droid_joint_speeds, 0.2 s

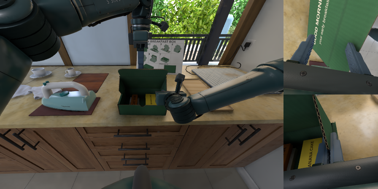R joints 117 32 -123 132 -155 82 116, 504 -111 1000, 94 0 -35, 1 -100 2, 2. L joints 123 0 -102 48 -57 104 -43, 516 4 1133, -1 1 -100, -100 2 1, 60. Torso joints 323. Base. Head 0 36. Camera 117 0 1266, 81 0 -59, 0 -100 0

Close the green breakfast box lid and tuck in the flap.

[0.00, 0.01, 0.00, 0.00, -0.01, -0.01, 0.00, 1.00, -0.14, 0.05, 0.00, 0.24, 0.06, -0.07, 0.17, 0.45, 0.000, 0.000, 0.000, 0.00, 0.00, 0.00]
